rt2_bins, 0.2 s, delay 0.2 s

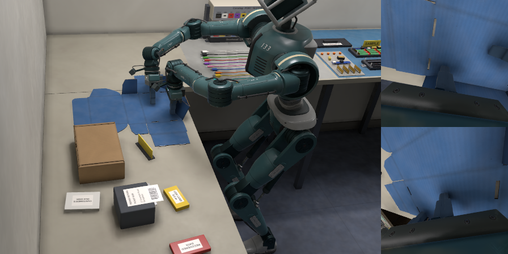R 536 -78 15, -1 44 -90, 6 -89 -44, 0. L 464 14 24, 0 1 -100, 6 -100 -1, 0. Base. Camera 777 1595 1105, -20 -79 -58, -98 19 8

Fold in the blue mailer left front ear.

0 128 128 128 128 128 128 255 133 130 129 128 128 128 255 128 128 128
